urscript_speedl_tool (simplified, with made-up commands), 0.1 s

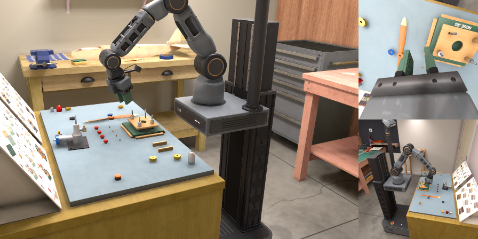R -216 427 1398, 25 93 28, 75 0 -66, 28. Base. Camera 550, 1 34 94, 100 -2 0

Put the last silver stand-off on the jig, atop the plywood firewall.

speedl(in_tool([-0.012, -0.017, -0.003, -0.53, 0.09, 1.32]), a=5)
rq_move(178)
set_base([0.000, 0.000, 0.00])
